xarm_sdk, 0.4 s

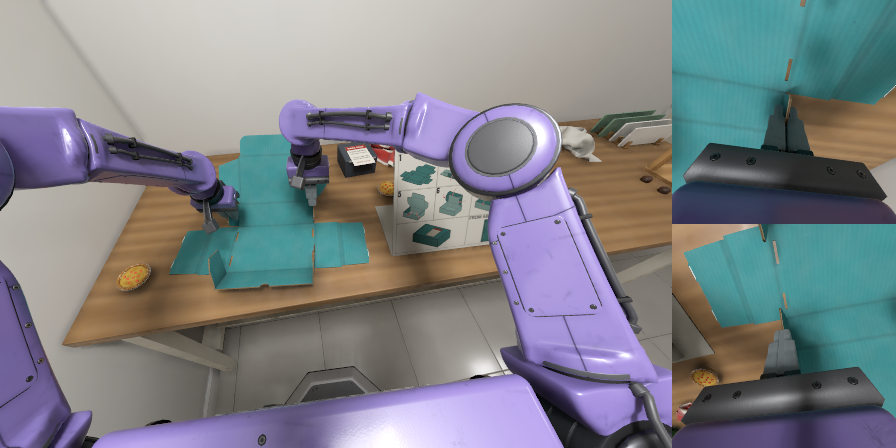R 560 6 115, 0 -1 -100, 6 100 -1, 0. L 580 240 58, 31 -1 -95, 5 100 0, 7. Base. Camera 125 -9 543, 62 -7 -78, -11 -99 0
right.set_servo_cartesian([560.2, 6.3, 114.6, -179.7, 0.0, 176.7])
right.set_gripper_position(0)
left.set_servo_cartesian([580.5, 240.0, 58.1, 179.9, 18.0, 177.0])
left.set_gripper_position(59)
base.move(0.0, 0.0, 0.0)

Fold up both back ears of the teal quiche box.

right.set_servo_cartesian([561.0, 6.4, 96.4, -179.7, -0.1, 176.8])
right.set_gripper_position(1)
left.set_servo_cartesian([570.5, 240.8, 55.7, 180.3, 26.3, 177.0])
left.set_gripper_position(239)
